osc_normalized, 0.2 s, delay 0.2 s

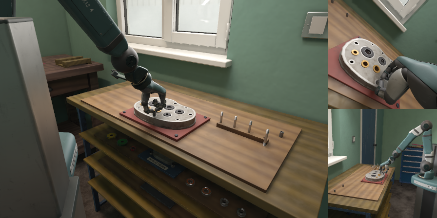R 245 -356 63, 0 0 -100, 43 -90 0, 1, tips 18 34 106, 18 56 108, 7 44 68. Base. Camera -421 -224 385, 88 -22 -41, -24 -97 1

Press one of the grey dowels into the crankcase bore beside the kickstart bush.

[0.001, 0.007, -0.022, 0.000, 0.000, 0.000, 1.00, 0.006, 0.022, -0.019, 0.007, -0.019, -0.019, 0.000, 0.000, -0.010, 0.000, 0.000, 0.000]
